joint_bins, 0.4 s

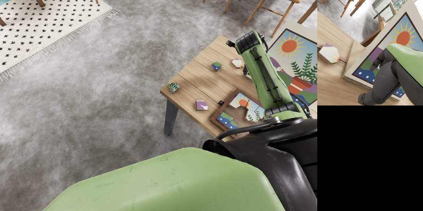R joints 12 45 85 -94 62, 430 -578 100, -21 -16 -96, 27 -96 10, 40, tips 15 9 124, 15 84 126, 6 43 74, -10 40 66. Torso joints 746. Base. Head -17 64. Camera 109 -19 680, 42 -13 -90, -30 -95 0

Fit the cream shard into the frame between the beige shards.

196 112 59 168 64 107 128 128 128 128 128 128 128 128 128 128 128 128 128 128 128 128 128 128
